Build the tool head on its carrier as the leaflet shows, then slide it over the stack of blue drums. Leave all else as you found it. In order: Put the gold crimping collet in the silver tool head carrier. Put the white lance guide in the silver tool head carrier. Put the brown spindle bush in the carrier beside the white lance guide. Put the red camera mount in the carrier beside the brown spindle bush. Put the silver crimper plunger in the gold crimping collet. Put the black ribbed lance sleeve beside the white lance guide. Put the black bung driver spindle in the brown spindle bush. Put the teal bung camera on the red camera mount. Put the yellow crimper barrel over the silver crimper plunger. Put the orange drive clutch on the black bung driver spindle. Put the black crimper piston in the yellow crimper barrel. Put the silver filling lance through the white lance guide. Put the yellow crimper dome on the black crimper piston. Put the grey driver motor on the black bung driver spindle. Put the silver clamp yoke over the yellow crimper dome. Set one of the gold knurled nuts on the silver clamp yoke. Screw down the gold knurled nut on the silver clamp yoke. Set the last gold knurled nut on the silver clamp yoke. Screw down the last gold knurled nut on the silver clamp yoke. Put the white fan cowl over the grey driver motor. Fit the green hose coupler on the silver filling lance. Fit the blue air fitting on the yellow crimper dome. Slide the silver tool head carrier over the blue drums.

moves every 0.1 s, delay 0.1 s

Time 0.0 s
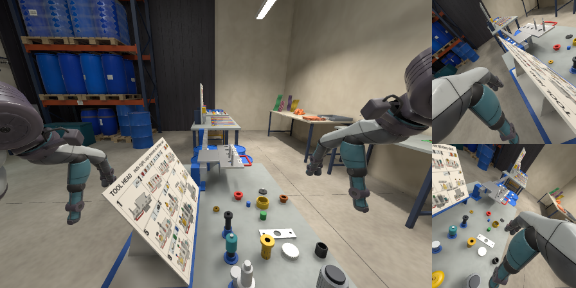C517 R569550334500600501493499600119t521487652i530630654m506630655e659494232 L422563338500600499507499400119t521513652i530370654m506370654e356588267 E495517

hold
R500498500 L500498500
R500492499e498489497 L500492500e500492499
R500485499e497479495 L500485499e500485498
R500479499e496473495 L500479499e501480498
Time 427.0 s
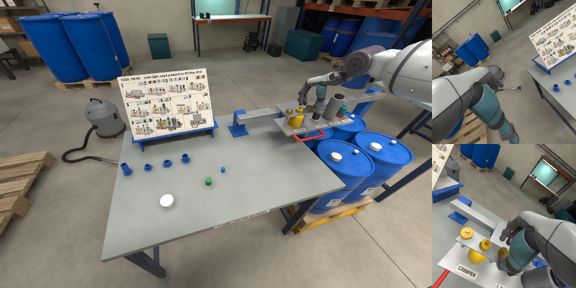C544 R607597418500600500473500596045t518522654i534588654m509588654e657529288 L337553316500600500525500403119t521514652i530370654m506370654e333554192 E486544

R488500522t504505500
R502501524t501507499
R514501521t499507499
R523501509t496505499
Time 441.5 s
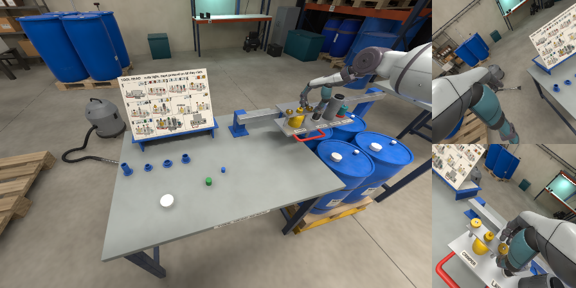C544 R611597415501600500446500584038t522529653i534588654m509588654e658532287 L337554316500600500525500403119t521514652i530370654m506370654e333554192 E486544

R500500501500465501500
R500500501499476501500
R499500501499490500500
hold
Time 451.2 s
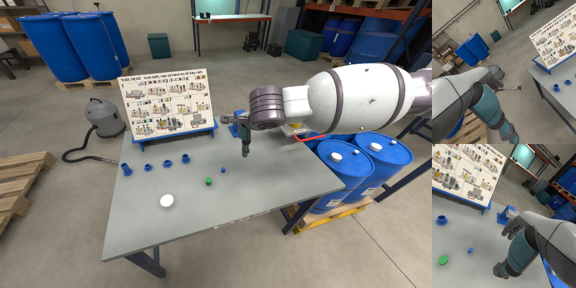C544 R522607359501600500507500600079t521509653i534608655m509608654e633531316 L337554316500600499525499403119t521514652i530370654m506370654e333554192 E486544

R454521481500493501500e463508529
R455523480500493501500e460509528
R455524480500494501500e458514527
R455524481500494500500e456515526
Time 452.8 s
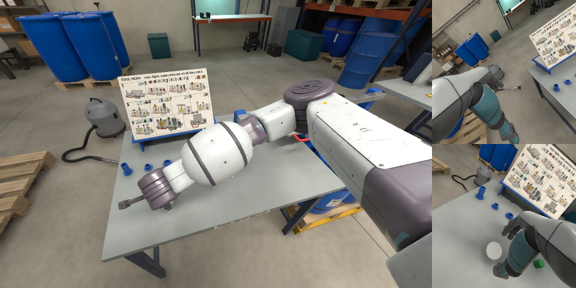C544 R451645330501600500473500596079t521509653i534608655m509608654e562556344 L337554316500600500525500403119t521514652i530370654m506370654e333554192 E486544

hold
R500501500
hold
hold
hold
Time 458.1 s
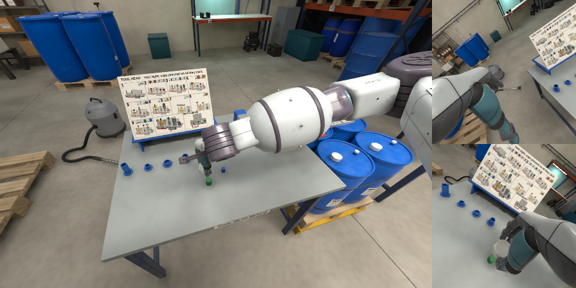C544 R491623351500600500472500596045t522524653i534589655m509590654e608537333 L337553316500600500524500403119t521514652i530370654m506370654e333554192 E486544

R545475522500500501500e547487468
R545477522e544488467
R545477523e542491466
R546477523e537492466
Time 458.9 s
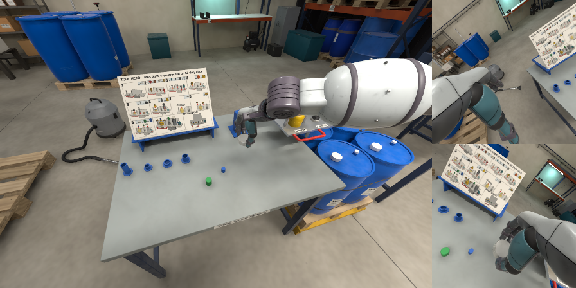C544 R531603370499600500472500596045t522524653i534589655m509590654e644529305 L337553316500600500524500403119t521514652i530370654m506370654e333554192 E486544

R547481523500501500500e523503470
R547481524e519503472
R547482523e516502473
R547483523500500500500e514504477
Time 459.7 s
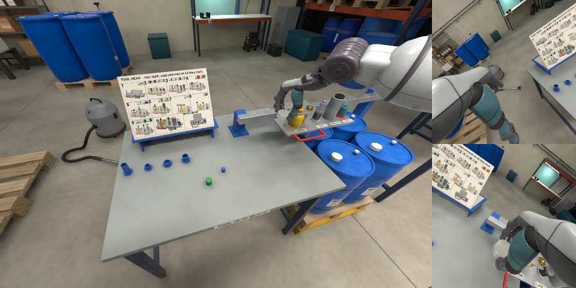C544 R572588390498600500473500596045t522524653i534589655m509590654e660531282 L337553316500600500525500403119t521514652i530370654m506370654e333554192 E486544

R549487525e506502490
R549489524e503501493
R549490524501500500500e502500495
R550492524
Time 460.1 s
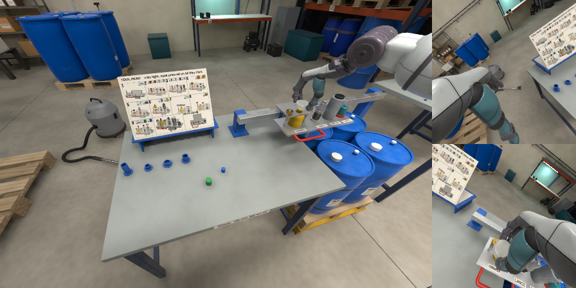C544 R593583400498600500473500596045t522524653i534589655m509590654e662532278 L337553316500600500525500403119t521514652i530370654m506370654e333554192 E486544

R550493525
R550494525500501500500
R550496525
R550496525
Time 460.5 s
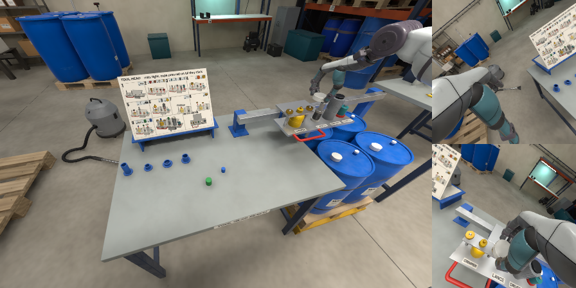C544 R618579412497600499473500596045t522524653i534589655m509590654e662532279 L337553316500600500525500403119t521514652i530370654m506370654e333554192 E486544

R550496524e493495511
R549496524e492494514
R546496523e490493515
R540499520
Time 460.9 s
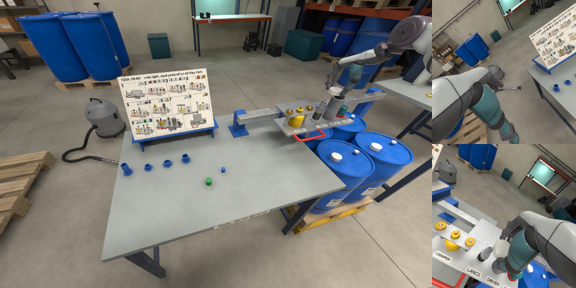C544 R636578421497600499473500596045t522524653i534589655m509590654e659530284 L337554316500600500525500403119t521514652i530370654m506370654e333554192 E486544

R528501513
R515503507
R506502503
R501500501501500500500
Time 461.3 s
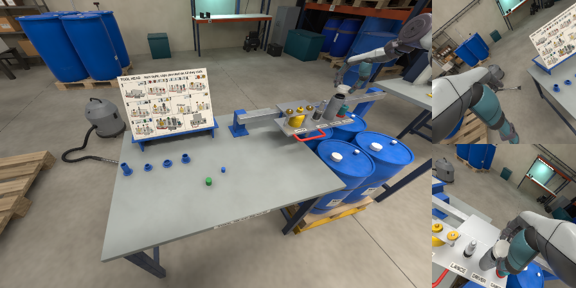C544 R647578426497600499473500596045t522524653i534589655m509590654e656529289 L337553316500600500525500403119t521514652i530370654m506370654e333554192 E486544

hold
hold
hold
R498507499499500498500
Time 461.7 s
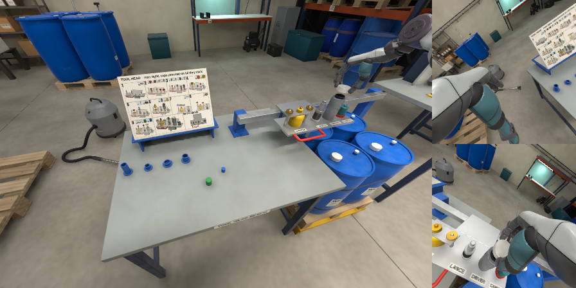C544 R647578426497600500473499596045t522524653i534589655m509590654e656529289 L337553316500600500525500403119t521514652i530370654m506370654e333554192 E486544

R497513498498500496500
R498515499
R499512500
R500510500
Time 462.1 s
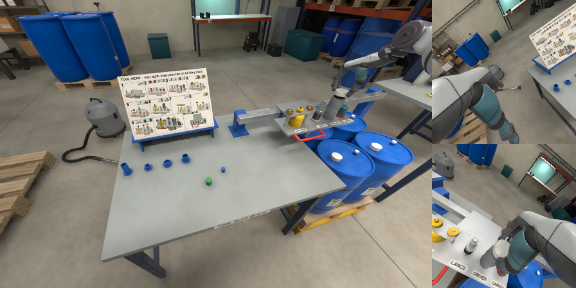C544 R647584425501600498473502596045t522524653i534589655m509590654e656530289 L337553316500600500525500403119t521514652i530370654m506370654e333554192 E486544

R500508500
R500508499
R500508500
R500506500
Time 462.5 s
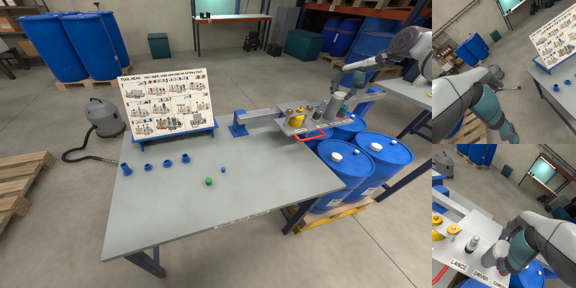C544 R646586426501600499473501596045t521524653i534589654m509589654e656531289 L337553316500600500525500403119t521514652i530370654m506370654e333554192 E486544

hold
hold
R500501500
R500497499
hold
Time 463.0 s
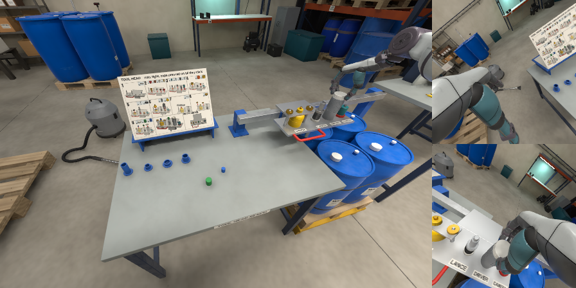C544 R646586426500600499473501596045t521523653i534589654m509589654e656531289 L337553316500600500525500403119t521514652i530370654m506370654e333554192 E486544

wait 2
R500499500t501515498i499493499m500494499
R500501500t500505500i500498500m500498500
Rt500499500i500501500m500500499
Rm500501500
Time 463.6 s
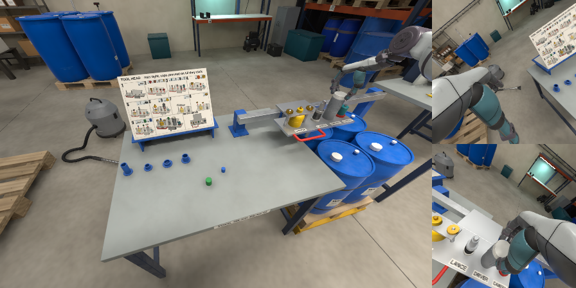C544 R646586426500600499473501596047t521523653i534589655m509590654e656531289 L337553316500600500525500403119t521514652i530370654m506370654e333554192 E486544

Rt500499500i500501500
R500500500m500501500
R500495500t500497500i500503500m500503500
R499489499t500494500i500508500m500507500
R498481499i499510500m500509500
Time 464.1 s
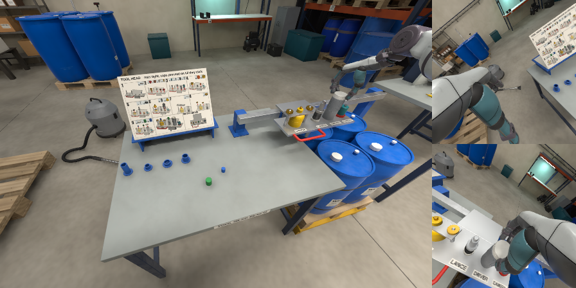C544 R646585425501600498473502596053t521520653i534592655m509593654e656531289 L337553316500600500525500403119t521514652i530370654m506370654e333554192 E486544

R496478497i499506500m500506500e500493498
R485482489t501499500e505493491
R474490480
R464499473
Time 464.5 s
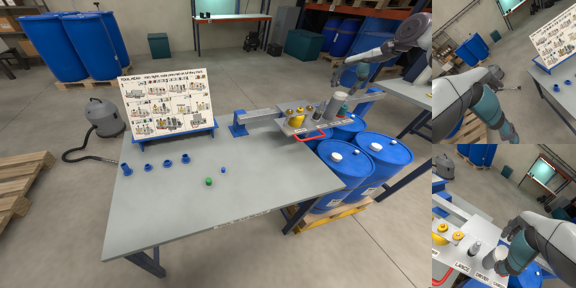C544 R642578422501600498473502596065t521516653i533600655m509601654e657529287 L337554316500600500525500403119t521514652i530370654m506370654e333554192 E486544

R458505469
R456510467
R457513468
R457515468
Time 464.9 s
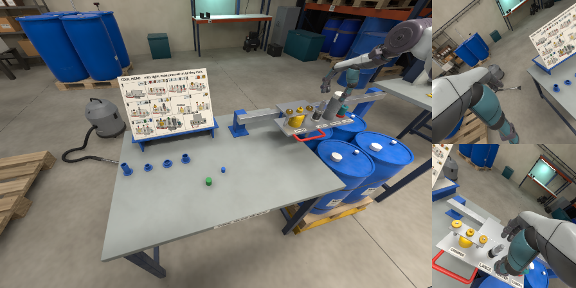C544 R622581408501600499474501596065t522515653i533600655m509601654e664533275 L337553316500600500524500403119t521514652i530370654m506370654e333554192 E486544

R457516468
R457517469
R456517470
R456518471
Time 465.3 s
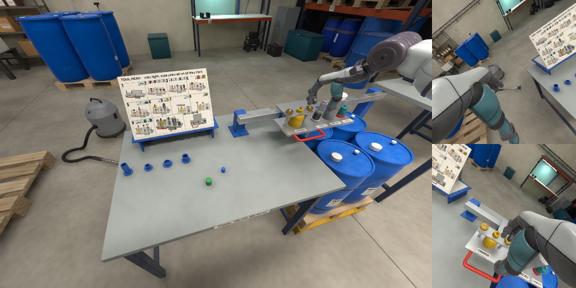C544 R603588394501600499474501596065t522515653i533600655m509601654e666536270 L337553316500600500525500403119t521514652i530370654m506370654e333554192 E486544

R455519472
R455519474
R455519475e498498507
R455520476e497496511
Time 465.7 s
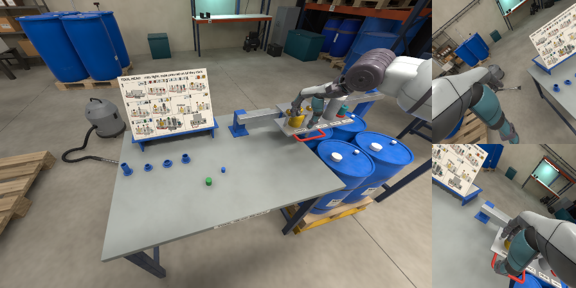C544 R586595384501600499474501596065t522515653i533600655m509601654e666537270 L337554316500600500525500403119t521514652i530370654m506370654e333554192 E486544

R454521477e495496515
R453523478e492496520
R453522480e489496524
R453522481e486496527
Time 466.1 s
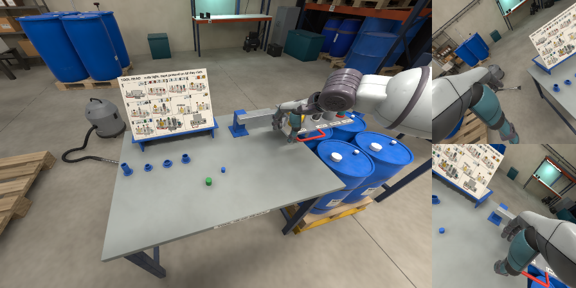C544 R566604375501600499473501596065t522515653i533600655m509601654e663535276 L337554316500600500525500403119t521514652i530370654m506370654e333554192 E486544

R454523482e483497531
R453523483e480498534
R453524484e476500537
R452524485e473501539
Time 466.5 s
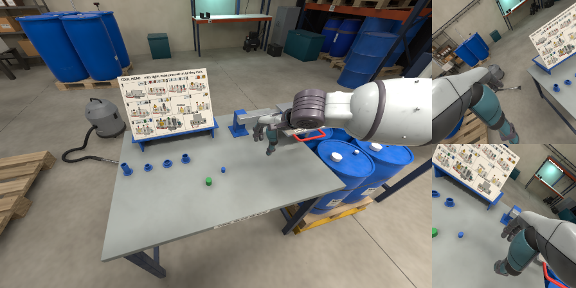C544 R546614367501600499473501596065t522515653i533600655m509601654e656534290 L337554316500600500525500403119t521514652i530370654m506370654e333554192 E486544

R452525486e468504541
R453525487e465505541
R453524487e462507540
R453525486e459510539
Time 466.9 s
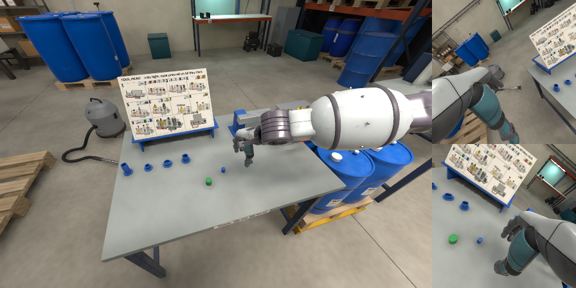C544 R523626361501600499473501596065t522515653i533600655m509601654e638536312 L337554316500600499525499403119t521514652i530370654m506370654e333554192 E486544

R453525487501500500500e457515537
R453526487e455517535
R454525487e455518531
R459523488e457517526
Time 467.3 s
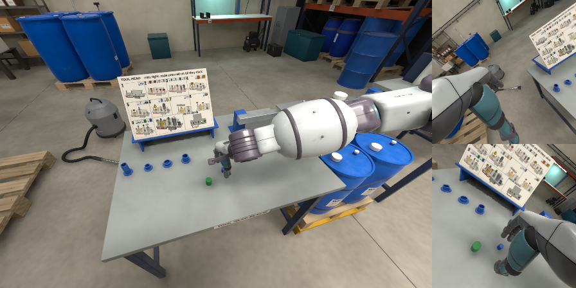C544 R505635356501600500473500596065t522515653i533600655m509601654e624541324 L337553316500600499525499403119t521514652i530370654m506370654e333554192 E486544

R466520491e466517519
R478515494e476512512
R490510496
R497504499
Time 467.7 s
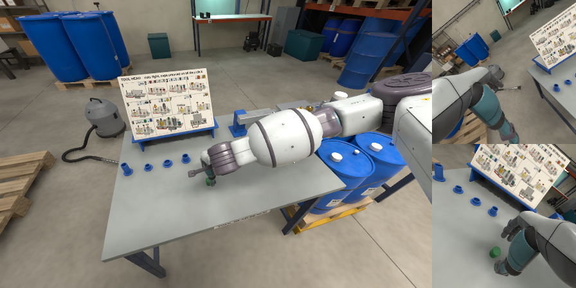C544 R492644352501600500473500596065t522515653i533600655m509601654e608548333 L337554316500600500525500403119t521514652i530370654m506370654e333554192 E486544

R500501500
hold
hold
hold
R499511501t500504500i500497500m500497500
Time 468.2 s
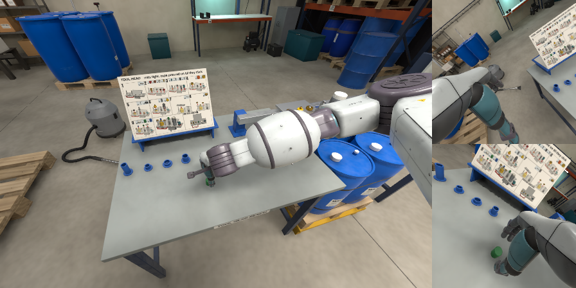C544 R492644352500600500473500596065t522515653i533600655m509601654e608548333 L337554316500600500525500403119t521514652i530370654m506370654e333554192 E486544

R498521502t500506500i500495500m500495500
R499523501e495512501
R499518501t500504500i500495500m500496500e496508501
R500510500t500504500i500495500m500496500
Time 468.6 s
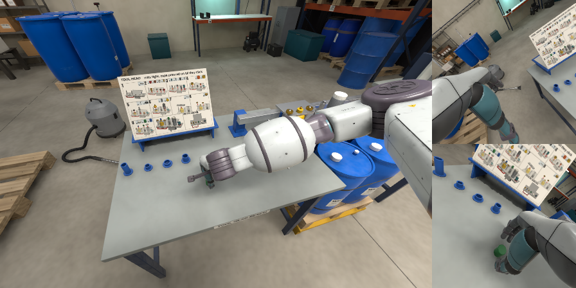C544 R491651353501600500473500596056t522520653i533596655m509596654e606552333 L337554316500600500525500403119t521514652i530370654m506370654e333554192 E486544

R500504499i500495500m500496500
Rt500504500i500495500m500496500
Rt500504500i500495500m500496501
Rt500504500i500495500m500496501
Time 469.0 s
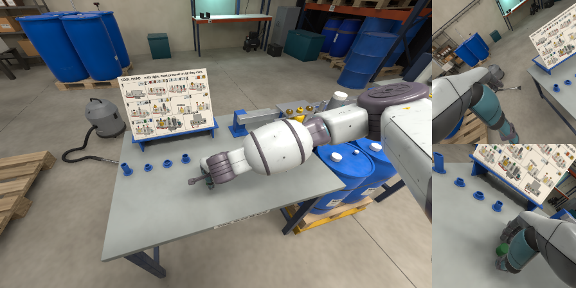C544 R491654353500600500473500596046t522524653i533590655m509591654e605554334 L337554316500600500525500403119t521514652i530370654m506370654e333554192 E486544

Rt499504500i500495500m500495500
Rt499505500i500495500m500494500
Rt500505500i500495500m500494500
Rt500505500i500495500m500495500
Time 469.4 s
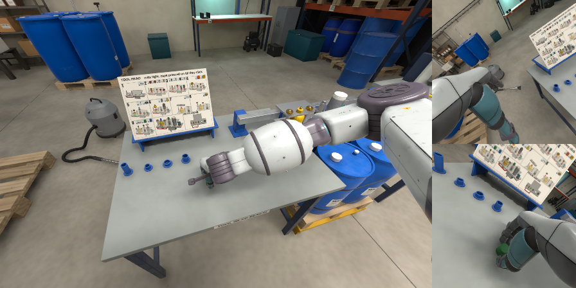C544 R491654353500600500473500596033t521530653i533582655m509584655e605554333 L337554316500600500525500403119t521514652i530370654m506370654e333554192 E486544

Rt500505500i500495500m500494500
Rt500505500i500495500m500494500
Rt500505500i500495500m500494500
Rt500500499i500499500m500494500
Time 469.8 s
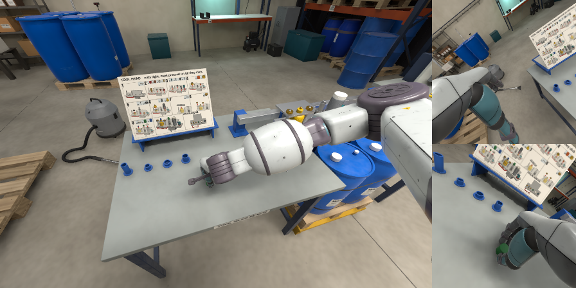C544 R491653353500600500473500596022t521535654i533577655m509577655e605554333 L337554316500600500525500403119t521514652i530370654m506370654e333554192 E486544

Rt500507498i500497499m500497498
Rt501514496i499495498m500496497
Ri499495498
hold
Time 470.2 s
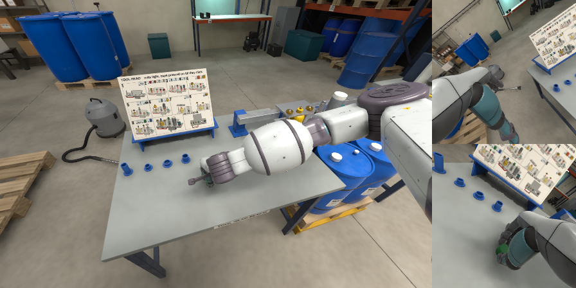C544 R491654353500600500473500596020t521536653i534576655m509576654e605554333 L337554316500600500525500403119t521514652i530370654m506370654e333554192 E486544

R500499500i499494498m499495498
R500493500m499494498
R500486500
R500480500t501512497
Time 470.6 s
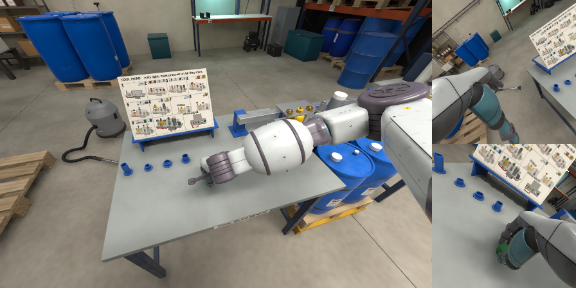C544 R491652353500600500473500596019t521537653i533576654m509576654e606553333 L337554316500600500525500403119t521514652i530370654m506370654e333554192 E486544

R500478500t501513497i499493498e503487500
R500485500e502488501
hold
Rt501514497
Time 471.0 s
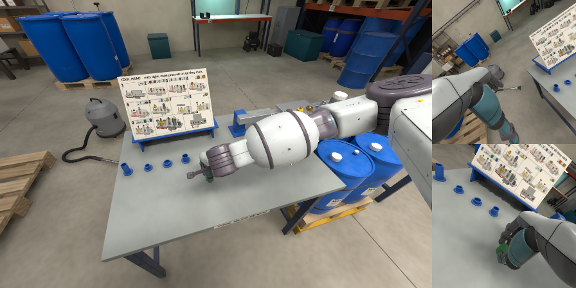C544 R491644353500600500473500596019t521537653i534576654m508576654e607548333 L337553316500600500525500403119t521514652i530370654m506370654e333554192 E486544

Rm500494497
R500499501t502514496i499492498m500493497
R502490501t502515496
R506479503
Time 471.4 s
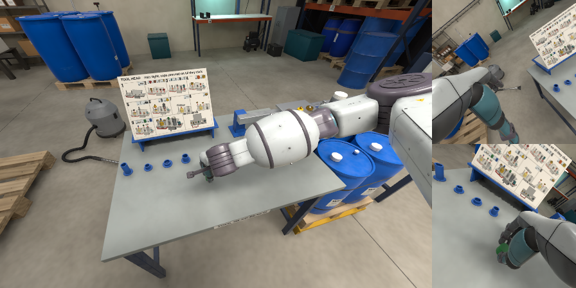C544 R491644353500600500473500596019t521537653i534576655m509576654e607547333 L337553316500600500525500403119t521514652i530370654m506370654e333554192 E486544

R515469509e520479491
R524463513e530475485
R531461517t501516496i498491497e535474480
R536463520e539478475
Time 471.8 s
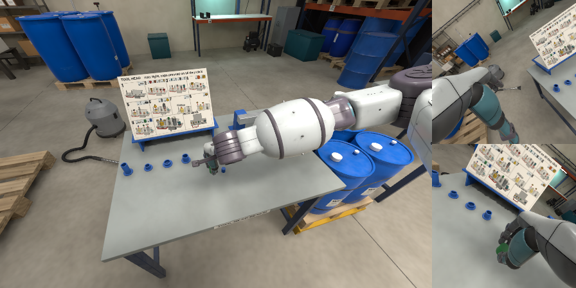C544 R499630357500600500473500596016t522539653i534575655m509575654e619538327 L337554316500600500524500403119t521514652i530370654m506370654e333554192 E486544

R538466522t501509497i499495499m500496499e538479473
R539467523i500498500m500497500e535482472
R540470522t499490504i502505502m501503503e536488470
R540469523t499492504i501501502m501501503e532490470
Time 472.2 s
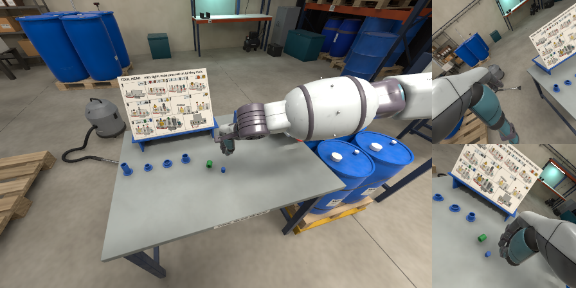C544 R516615366500600500473500596000t523552649i532568653m508568652e635531315 L337553316500600500524500403119t521514652i530370654m506370654e333554192 E486544

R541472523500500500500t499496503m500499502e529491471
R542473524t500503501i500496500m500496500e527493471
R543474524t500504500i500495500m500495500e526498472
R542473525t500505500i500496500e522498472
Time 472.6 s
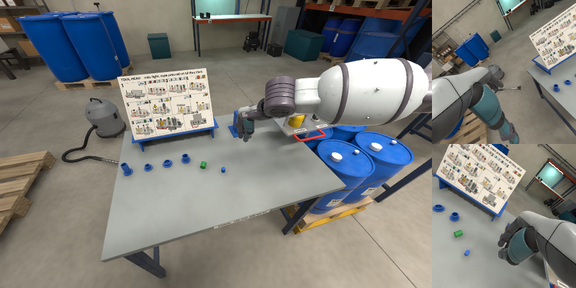C544 R531605375500600500473500596002t522546653i533569655m509568654e644528305 L337554316500600500524500403119t521514652i530370654m506370654e333554192 E486544

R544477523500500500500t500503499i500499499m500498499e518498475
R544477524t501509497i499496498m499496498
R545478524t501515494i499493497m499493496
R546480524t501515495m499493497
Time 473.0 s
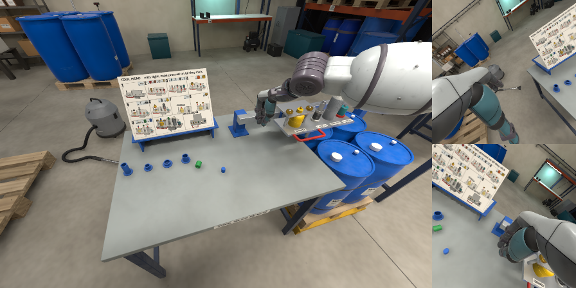C544 R550594385500600500473500596000t522551652i533565654m509565654e653528294 L337554316500600500524500403119t521514652i530370654m506370654e333554192 E486544

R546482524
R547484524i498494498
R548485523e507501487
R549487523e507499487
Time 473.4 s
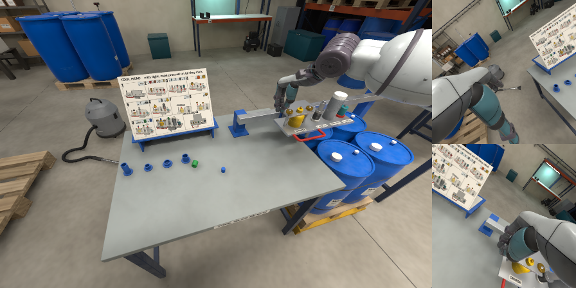C544 R570586395500600500473500596000t522554652i534564654m509563654e658530287 L337554316500600500525500403119t521514652i530370654m506370654e333554192 E486544

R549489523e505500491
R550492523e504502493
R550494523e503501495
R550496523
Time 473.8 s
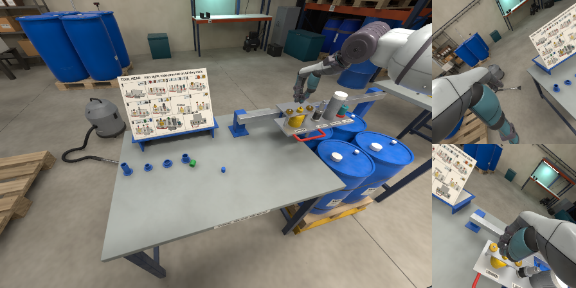C544 R595581406500600499473501596000t522553652i533564654m509563654e660530282 L337553316500600500524500403119t521514652i530370654m506370654e333554192 E486544

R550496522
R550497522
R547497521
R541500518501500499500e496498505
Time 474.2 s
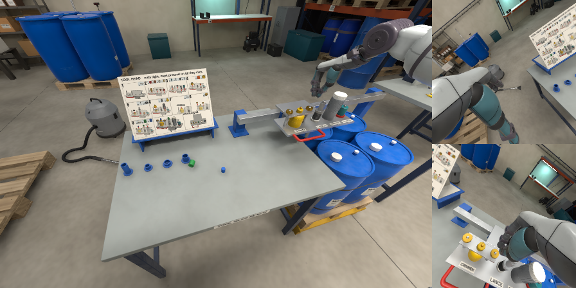C544 R614580414500600499473501596000t522553652i533564654m509563654e660531283 L337554316500600500525500403119t521514652i530370654m506370654e333554192 E486544

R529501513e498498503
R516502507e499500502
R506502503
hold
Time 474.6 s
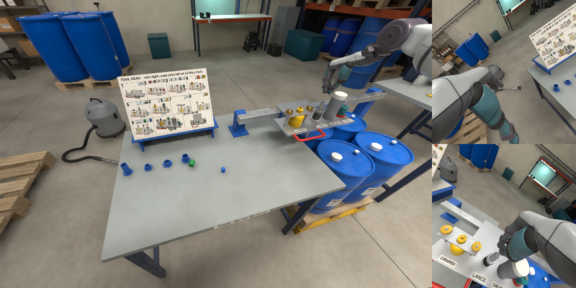C544 R627580420500600500473500596000t522553652i533564654m509563654e659530285 L337553316500600500525500403119t521514652i530370654m506370654e333554192 E486544

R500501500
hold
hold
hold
